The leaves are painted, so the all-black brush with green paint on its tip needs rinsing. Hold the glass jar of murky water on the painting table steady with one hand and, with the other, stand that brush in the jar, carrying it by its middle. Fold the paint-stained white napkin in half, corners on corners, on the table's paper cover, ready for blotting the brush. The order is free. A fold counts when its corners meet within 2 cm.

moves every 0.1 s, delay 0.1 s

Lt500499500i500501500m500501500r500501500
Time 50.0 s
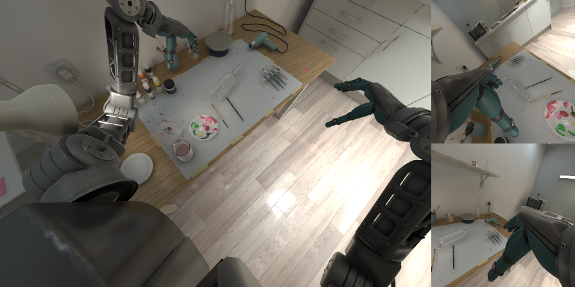C569 R589588315468586540527468591096t515488623i521606624m504606625r487607622e581609203 L473594369500600500424500435096t515512623i521394624m504394625r487393622e414618322

L503504499500501500500t500489501i500512501m500512500r500512500e496499499
L508510499500502500500i500513501e489498497
L517520498500503500500t500485501i500513501m500512500r500512500e480496494
L525530496500505500500t500487500i500512500m500512500r500512500e474492493
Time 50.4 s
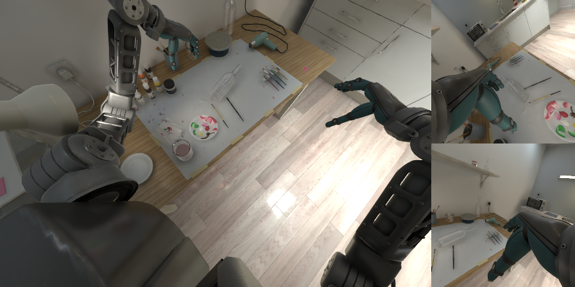C569 R589588315468586540527468591096t515488623i521606624m504606625r487607622e581609203 L475597368499600500423500436081t515502624i521406625m504405625r487404622e412618322

L531538495500507500500t500487500i500511500m500512500r500512500e480496492
L533541495500508499500t500488500i500510500m500512500r500512500e495505493
L534542495500508499500t500488500i500511500m500512500r500512500
L535543495500508499500t500490500i500512500m500512500r500512500
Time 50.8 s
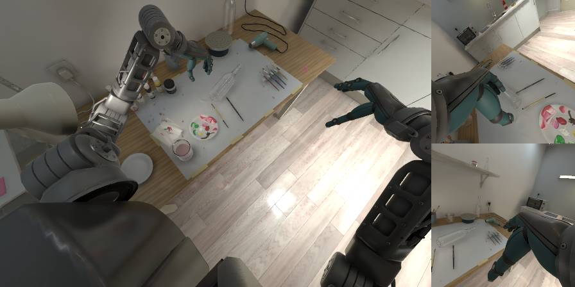C569 R589588315468586540527468591096t515488623i521606624m504606625r487607622e581609203 L488613366499600500417499445053t515487624i521419626m504419625r488418622e405616319

L534542496500508500500t500491500i500512500m500512500r500512500
L534542495500508500500t500492500i500506500m500505500r500505500
L535542495500507499500t500497500i500504500m500504500r500504500
L534542495501507499500t500497500m500502500r500502500
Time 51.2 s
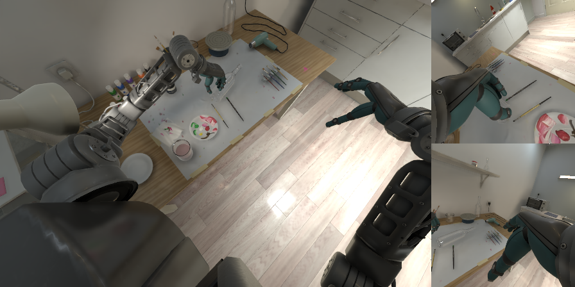C569 R589588315468586540527468591096t515488623i521606624m504606625r487607622e581609203 L503631364499600499411499455030t515476625i521432626m504430625r488430622e410621317

L533541495501508500500t500498499i500503499
L532539495500508500500t501492498i500505498m500504499
L527532496500506499500t500499500i500499500m500501500
L518522497500504499500
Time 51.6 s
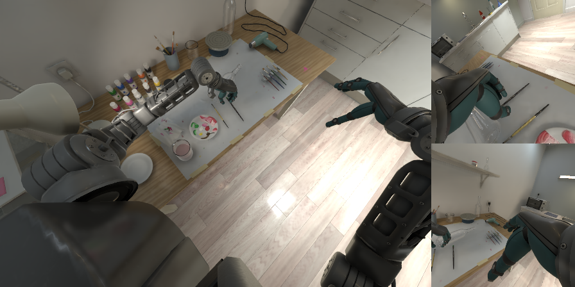C569 R589588315468586540527468591096t515488623i521606624m504606625r487607622e581609203 L518648362499600500406499465021t516471623i521436624m504434625r488432622e418626316

L509512498i500497501
Lm500499500
hold
hold
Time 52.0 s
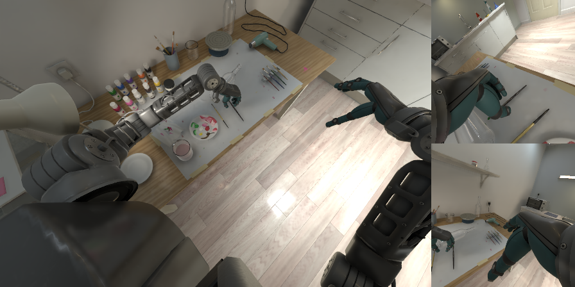C569 R589588315468586540527468591096t515488623i521606624m504606625r487607622e581609203 L521652361500600500405500468025t515473624i521433625m504433625r488432622e421627315

L500500500
hold
B500500501
B500498507
B500493519
B500489533
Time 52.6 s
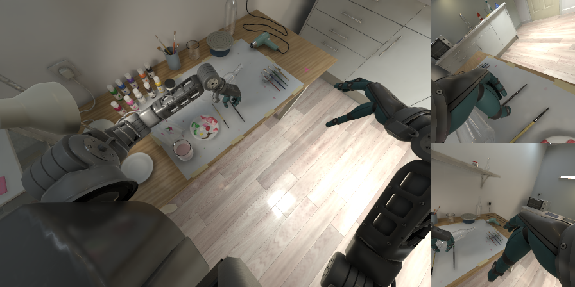C569 R588588315467586540527468591096t515488623i521606624m504606625r487607622e581609203 L521652361500600500406500467025t515473624i521433625m504433625r488432622e421628315

B500485545
B499481554
B498478563
L500501499 B497475570
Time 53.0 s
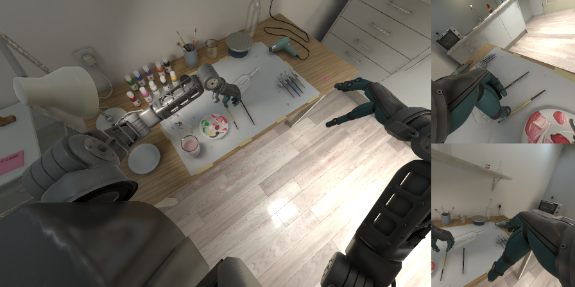C569 R584589315467586539525468591096t515488623i521606624m504606625r487607622e579610201 L516653359500600500406500465025t515473624i521433625m504433625r488432622e419628312

B495474575
B493474576
B492474576
B491475574
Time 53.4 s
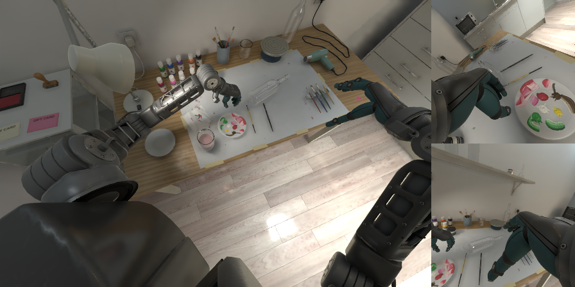C569 R586587317467586539525468591096t515488623i521606624m504606625r487607622e581608203 L518652361500600500406500465025t515473624i521433625m504433625r488432622e421627315

B491478570
B491481562
B491485553
B492488543
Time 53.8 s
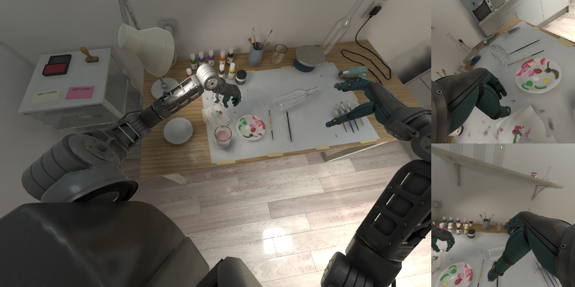C568 R585587318467586539525468591096t515488623i521606624m504606625r487607622e579608205 L516652363500600500406500466025t515473624i521433625m504433625r488432622e419627317

B494491532
B496495519
hold
hold
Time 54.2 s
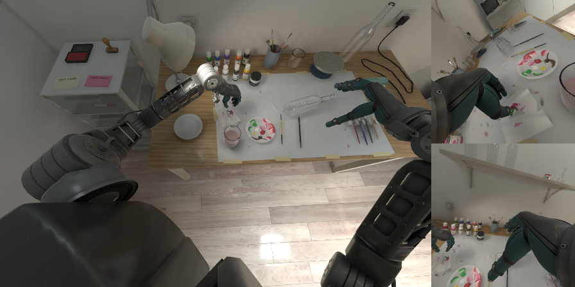C569 R583590312468586540527468591096t515488623i521606624m504606625r487607622e576610201 L516654358500600500405500468025t515473624i521433625m504433625r488432622e416629313

hold
hold
hold
hold
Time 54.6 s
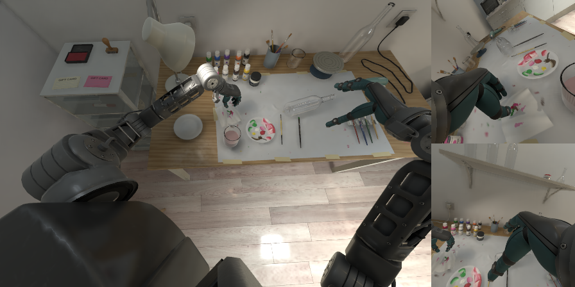C569 R584589312468586540527468591096t515488623i521606624m504606625r487607622e576610200 L517654358500600500405500468025t515473624i521433625m504433625r488432622e416629312

hold
L497503499
L493506497
L488512494
L484516492500501500500
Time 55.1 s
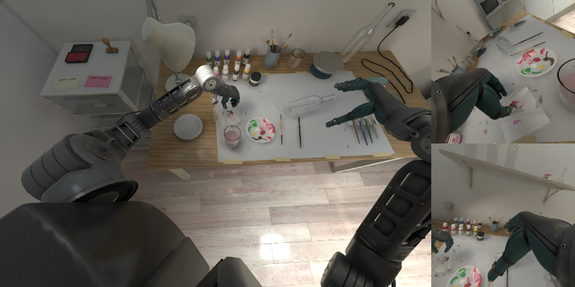C569 R584589312468586540527468591096t515488623i521606624m504606625r487607622e576610200 L515656357500600500405500468025t515473624i521433625m504433625r488432622e415630312

L482520491
L483522492
L486522494
L491520496500501500500
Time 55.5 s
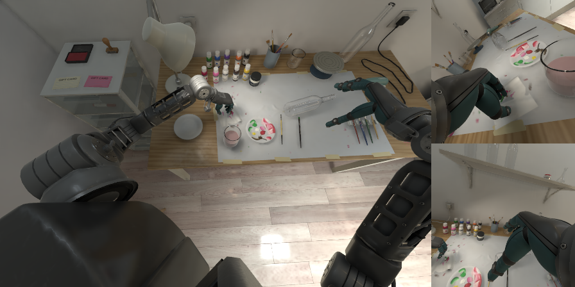C569 R584589312468586540527468591096t515488623i521606624m504606625r487607622e576610200 L507665354500600500405500468025t515473624i521433625m504433625r488432622e407631307

L495517498
L498513499
L500509500
L501505500
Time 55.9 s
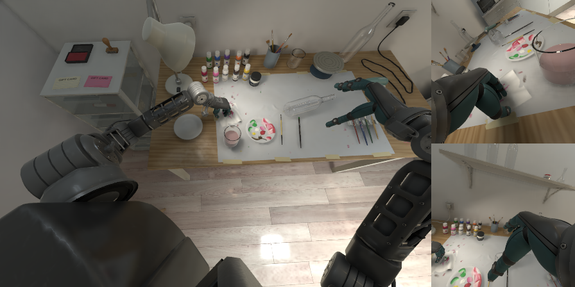C569 R584589312468586540527468591096t515488623i521606624m504606625r487607622e576610200 L505671353500600500405500469025t515473624i521433625m504433625r488432622e404631304

hold
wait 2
L500502500
L500504500
hold
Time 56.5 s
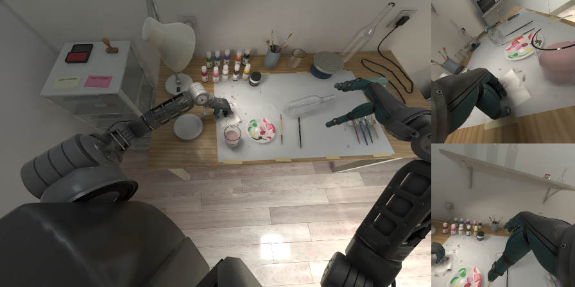C569 R584589312468586540527468591096t515488623i521606624m504606625r487607622e576610200 L506672353500600500405500469025t515473624i521433625m504433625r488432622e405632304

hold
hold
L500502500
L500504500
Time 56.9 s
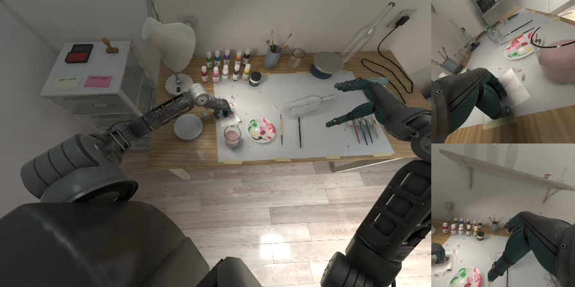C569 R584589312468586540527468591096t515488623i521606624m504606625r487607622e576610200 L506673353500600500405500469025t515473624i521433625m504433625r488432622e405632303

hold
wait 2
Lt500495500i500505500m500505500r500505500
hold
L499502500i500505500m500505500r500505500
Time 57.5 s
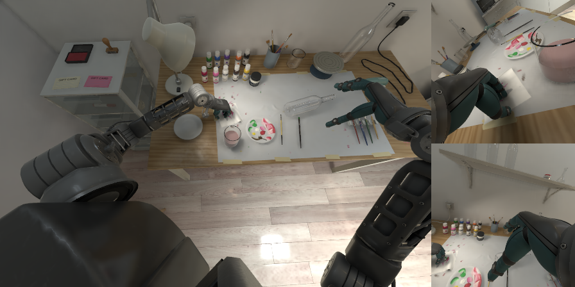C569 R584590312468586540527468591096t515488623i521606624m504606625r487607622e576611200 L506674353500600500405500469023t515473625i521435625m504435625r488434622e405632303

Lt500494500i500505500m500505500r500505500
Li500505500m500505500r500505500
Lt499494500i500505500m500505500r500505500
Lt499493499
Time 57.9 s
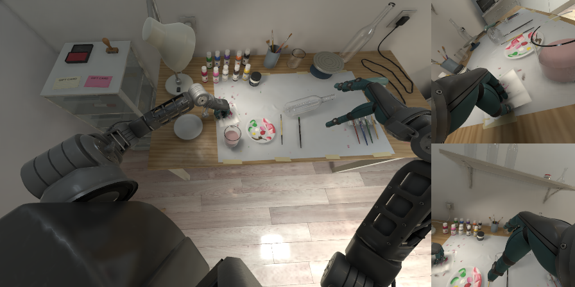C569 R584590312468586540527468591096t515488623i521606624m504606625r487607622e576610200 L505673353500600500405500469013t516470625i521441626m504441625r488441622e405632303

Lt500493498i500502499r500506500
Lt500489497i500505498m500502499r500506500
Lm500502499
Lr500503500
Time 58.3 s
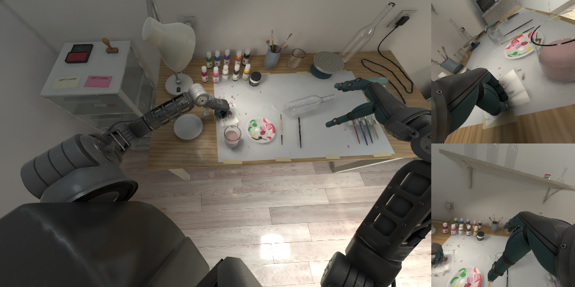C569 R584589312468586540527468591096t515488623i521606624m504606625r487607622e576610200 L505674353500600500405500469001t515461623i521446624m504444625r487447622e405632303

hold
hold
hold
Lt500497499
Lm500501500
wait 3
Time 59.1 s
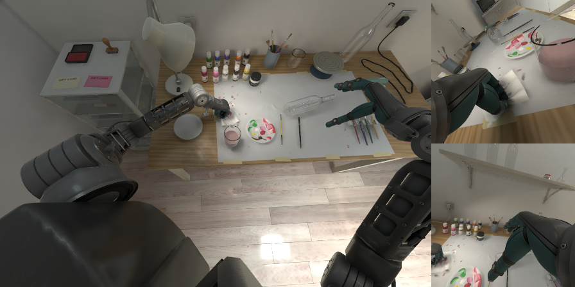C569 R584589312468586540527468591096t515488623i521606624m504606625r487607622e576610200 L505674353500600500405500469000t515460623i521446624m504446624r487449622e404632303

hold
L500500500
L500495500
L500489500
L501481500
L502475500
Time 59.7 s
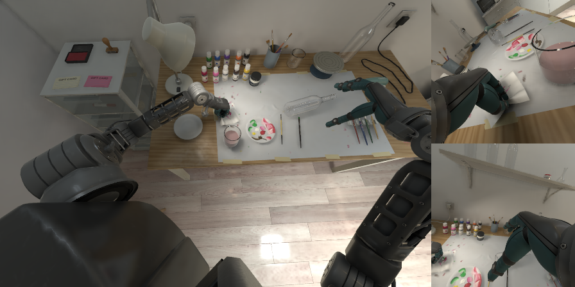C569 R584589312468586540527468591096t515488623i521606624m504606625r487607622e576610200 L505671353500600500405500469000t515460623i521446624m504446624r487449622e404631304

L503472501
L504471501
L505471502
L505473502
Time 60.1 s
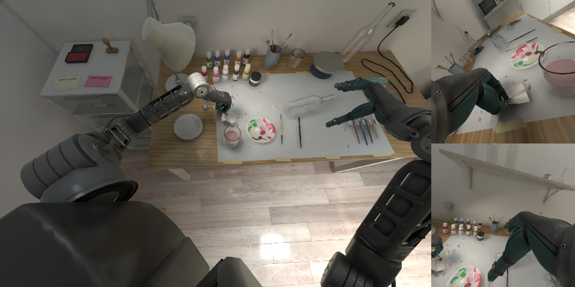C569 R584589312468586540527468591096t515488623i521606624m504606625r487607622e576610200 L507659354500600500405500469000t515460623i521446624m504446624r487449622e405629307

L505478502
L504485501
L502493500
L501498500
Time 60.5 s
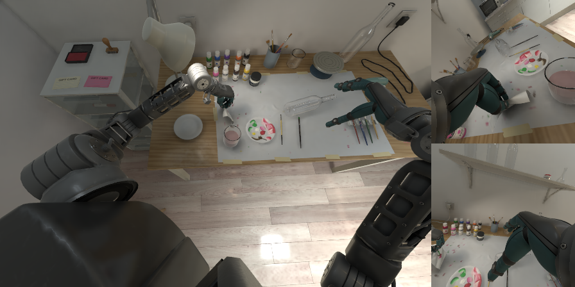C569 R584589312468586540527468591096t515488623i521606624m504606625r487607622e576610200 L509651354500600500405500469000t515460623i521446624m504446624r487449622e407627311

hold
hold
L500500500
hold
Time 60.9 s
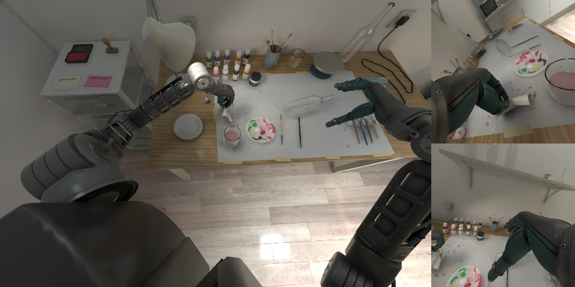C569 R584589312468586540527468591096t515488623i521606624m504606625r487607622e576610200 L509650354500600500405500469000t515460623i521446624m504446624r487449622e408627312

hold
hold
hold
L502502501
L503504501
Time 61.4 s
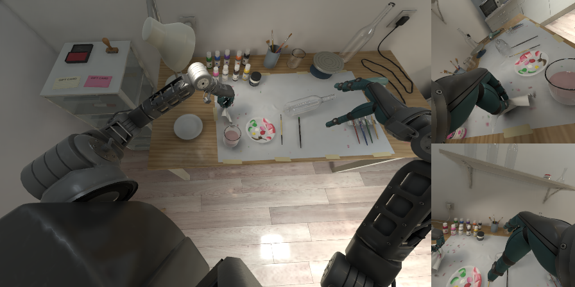C569 R584589312468586540527468591096t515488623i521606624m504606625r487607622e576610200 L509650354500600500405500469000t515460623i521446624m504446624r487449622e408627312

L506507502
L508509503
L509509503
L509508503
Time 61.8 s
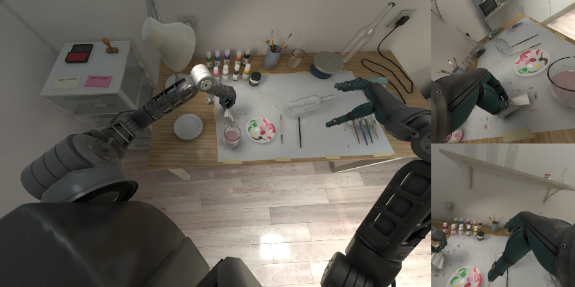C569 R584589312468586540527468591096t515488623i521606624m504606625r487607622e576610200 L512653355500600500405500469000t515460623i521446624m504446624r487449622e410628312

L509509503
L509508504
L509508504
L509508504
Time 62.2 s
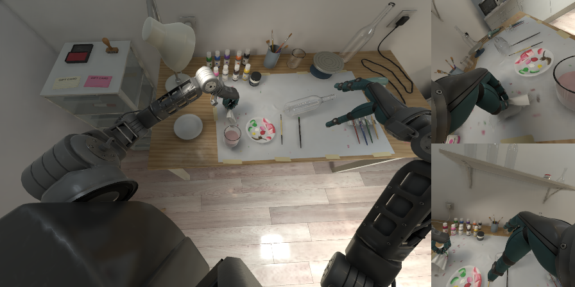C569 R584589312468586540527468591096t515488623i521606624m504606625r487607622e576610200 L516657357500600500405500469000t515460623i521446624m504446624r487449622e414629312

L507506503
L505504502
L502502501
hold
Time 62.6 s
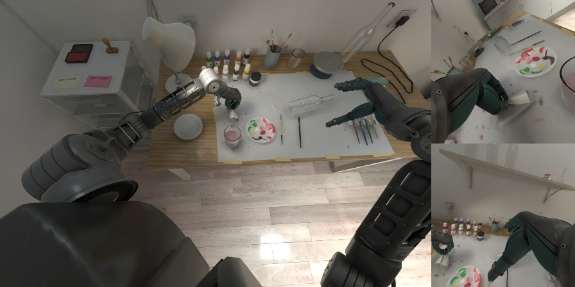C569 R584589312468586540527468591096t515488623i521606624m504606625r487607622e576610200 L518659358500600500405500469000t515460623i521446624m504446624r487449622e417630312

hold
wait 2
L503501502
L506502503500502500500
L510504504500503500500
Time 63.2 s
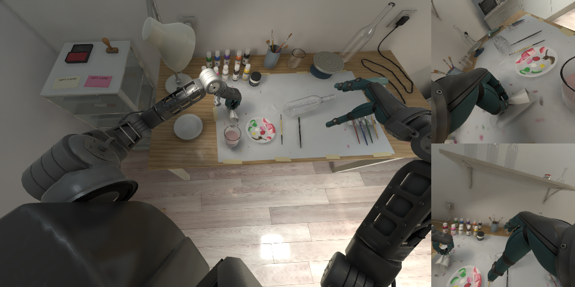C569 R584590312468586540527468591096t515488623i521606624m504606625r487607622e576610200 L519660358500600500405500469000t515460623i521446624m504446624r487449622e417630312

L512506505500504500500
L512508505500504500500
L510510504500504500500
L507509503500503500500
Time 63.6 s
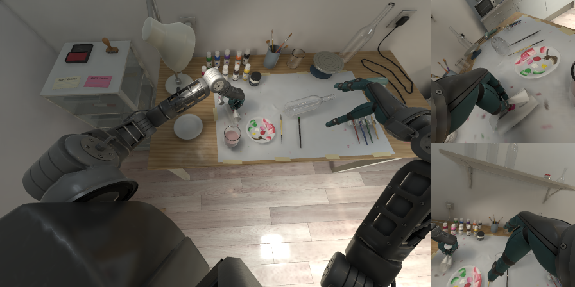C569 R584589312468586540527468591096t515488623i521606624m504606625r487607622e576610200 L523662360500600500403500475000t515460623i521446624m504446624r487449622e422630314

L504507502500502500500
L502504501
L501502500
hold
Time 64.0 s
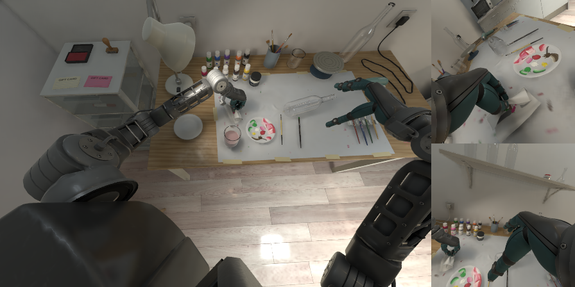C569 R584589312468586540527468591096t515488623i521606624m504606625r487607622e576610200 L526665361500600500402500478000t515460623i521446624m504446624r487449622e425630314

hold
hold
L499501499500501500500
L497503498500503500500
L496505497500504500500
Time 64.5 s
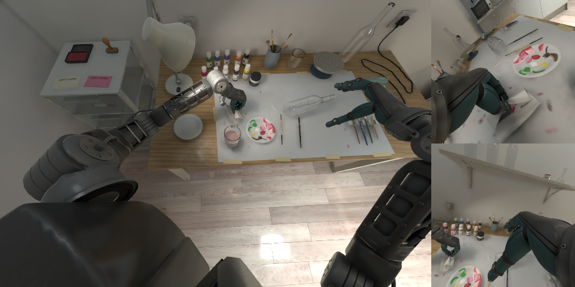C569 R584589312468586540527468591096t515488623i521606624m504606625r487607622e576610200 L526666361500600500402500479000t515460623i521446624m504446624r487449622e425630314

L496508497501505500500
L497509497500505500500
L497510498500505500500
L498508499500504500500
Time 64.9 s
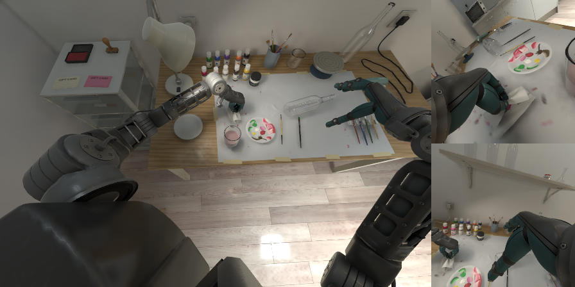C569 R584589312468586540527468591096t515488623i521606624m504606625r487607622e576610200 L524669359500600500401500486000t515460623i521446624m504446624r487449622e423630314

L498506500500503500500
hold
L500501500
hold
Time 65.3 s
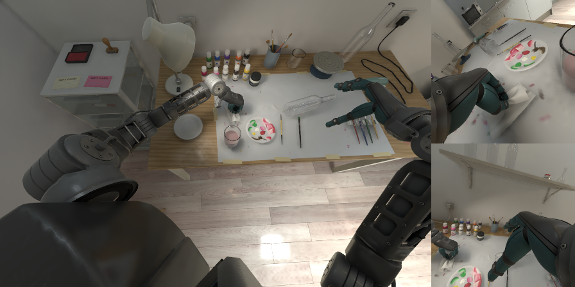C569 R584589312468586540527468591096t515488623i521606624m504606625r487607622e576610200 L523671359500600500401500490000t515460623i521446624m504446624r487449622e423630314

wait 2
Lt500499499i500501500m500499500r500499500
Lt500504501i500497501m500495501r500494500
L499500500t500509501i500492501m500491501r500493499
Lt500511502i500490501m500491501r500489500
Lt500508501r500491500
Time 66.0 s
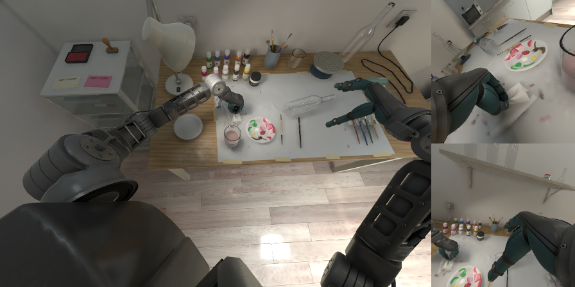C569 R584589312468586540527468591096t515488623i521606624m504606625r487607622e576610200 L523671359500600500401500490005t515463623i521443625m504442625r487445622e423630313

hold
Lr500497500
hold
hold
